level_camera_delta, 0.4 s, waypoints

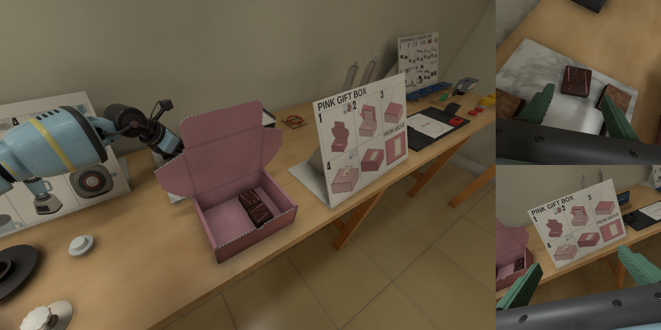R 448 143 144, -23 42 88, 97 0 26, 110. L -190 389 495, 45 77 46, 71 0 -71, 68. Base. Head 0 43. Camera 472, 0 68 73, 100 0 0

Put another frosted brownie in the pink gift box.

R500500500 L528549533500497500500 B500500500 E499500
